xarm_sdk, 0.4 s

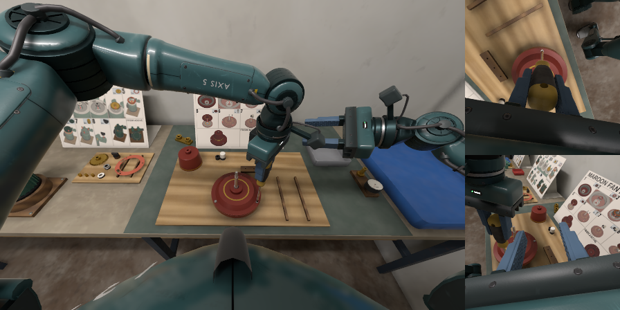R 442 -191 1091, 38 88 -28, 90 -29 32, 50. L 383 -80 1011, 0 0 -100, -79 62 0, 32. Base. Head 0 45. Camera 110 0 1338, 71 0 -70, 0 -100 0
right.set_servo_cartesian([442.2, -190.5, 1091.0, 131.8, -64.9, 117.4])
right.set_gripper_position(384)
left.set_servo_cartesian([383.3, -80.4, 1010.7, -180.0, 0.3, -128.0])
left.set_gripper_position(249)
base.move(0.0, 0.0, 0.0)
head.move(0.1, 44.6)

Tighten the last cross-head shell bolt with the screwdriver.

right.set_servo_cartesian([443.0, -190.5, 1090.8, 131.9, -64.9, 117.4])
left.set_servo_cartesian([382.7, -78.6, 1004.7, -180.5, -0.4, -178.4])
left.set_gripper_position(143)
base.move(-0.1, 0.0, 0.0)
